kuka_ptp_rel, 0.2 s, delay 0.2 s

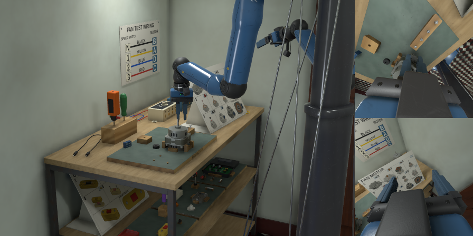R joints -1 -14 144 -1 -65 1, 495 -214 403, 91 0 -42, -1 -100 0, 94. L joints 8 4 97 0 -102 -34, 458 268 125, 0 0 -100, -45 -89 0, 18. Torso joints 817. Base. Camera -1265 1230 713, 84 -46 -29, -48 -88 0

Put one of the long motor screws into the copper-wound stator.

L: PTP_REL {A1 -0.20, A2 0.30, A3 -2.54, A4 -0.03, A5 2.03, A6 -3.78}
